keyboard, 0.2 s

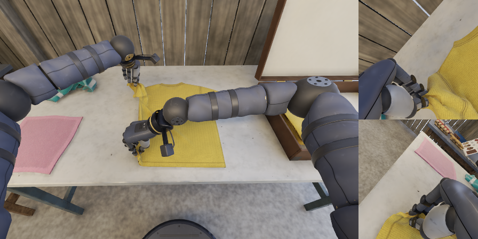R -143 451 254, -18 98 0, -98 -18 -2, 0, tips 15 38 124, 22 50 126, 6 48 126, -13 47 121, -28 49 109. L -198 397 575, -18 98 0, 2 0 -100, 0, tips 17 -37 125, 22 -51 126, 6 -50 126, -12 -47 122, -27 -49 109. Base. Head 0 49. Camera 488, 0 75 66, 100 0 0

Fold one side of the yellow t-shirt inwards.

R> d9 r3 s1 j2 L> d21 r7 j2
